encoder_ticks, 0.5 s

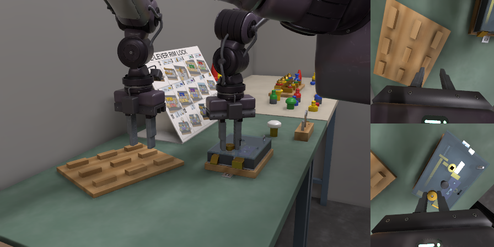R joints 100 -8 -108 96 -70 8 45, 345 108 914, 1 0 -100, -51 -86 0, 23. L joints 113 59 -123 109 -74 7 70, 446 297 943, 0 -1 -100, -93 -37 1, 39. Torso joints 747. Base. Camera -214 708 1208, 74 -61 -28, -64 -77 -2
3188,1958,820,3142,1253,2134,2555,23,3339,2717,644,3291,1210,2129,2842,39,747,0,0,2048

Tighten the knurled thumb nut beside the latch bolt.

3186,1954,821,3137,1249,2135,2630,0,3337,2717,643,3291,1212,2128,2841,39,748,0,0,2048
